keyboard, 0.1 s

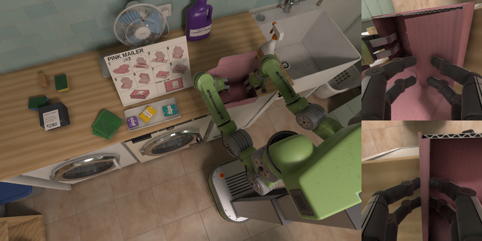R 435 1090 634, -1 100 7, -97 0 -25, 3, tips 18 -6 143, 18 13 143, -18 13 144, -18 -5 143. L 248 1007 587, 54 77 33, -81 59 -5, 21, tips 18 21 145, 18 -16 144, -18 -16 144, -18 17 144. Base. Camera 2021, 2 93 36, 100 -2 0

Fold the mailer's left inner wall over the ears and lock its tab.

R> x3 L> a1 f1 w1 k1 x15 thumb 0 -3 0 index 0 2 0 middle 0 3 0 ring 0 -2 -1
